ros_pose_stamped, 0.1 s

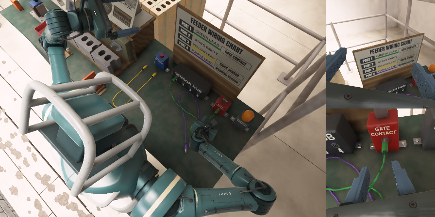R 484 -154 99, 81 15 -57, 18 -98 0, 38. L 388 228 593, 91 -35 -23, -40 -87 -27, 110. Base. Camera 57 -216 1071, 30 26 -92, 66 -75 0
right_pose: {position: {x: 0.4843, y: -0.1538, z: 0.0988}, orientation: {x: -0.882, y: -0.077, z: -0.462, w: 0.043}}
right_gripper: {position: 0.0383}
left_pose: {position: {x: 0.3878, y: 0.2277, z: 0.5925}, orientation: {x: 0.744, y: -0.251, z: 0.619, w: 0.025}}
left_gripper: {position: 0.1100}
base: {forward: 0.0000, left: 0.0000, turn_left: 0.000}

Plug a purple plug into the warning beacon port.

right_pose: {position: {x: 0.4441, y: -0.1559, z: 0.0919}, orientation: {x: -0.875, y: -0.142, z: -0.457, w: 0.076}}
